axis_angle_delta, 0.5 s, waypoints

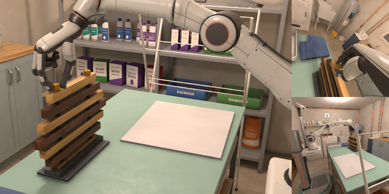R 844 25 313, 0 1 -100, 73 69 1, 18, tips 21 47 176, 34 90 178, 9 84 178, -14 57 94, -30 55 84. Base. Camera 220 930 664, 32 -88 -34, -94 -35 2

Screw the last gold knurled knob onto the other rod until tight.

position: -0.2 0.1 0.1; rotation: 0.01 0.00 -1.00 27.1; gripper: 0.0; thumb: 0.1 1.0 -0.2; index: -0.1 -0.6 -0.1; middle: 0.0 -0.5 -0.2; ring: 0.0 0.0 -0.4; little: 0.1 0.0 -0.4
base: 0.0 0.0 0.0
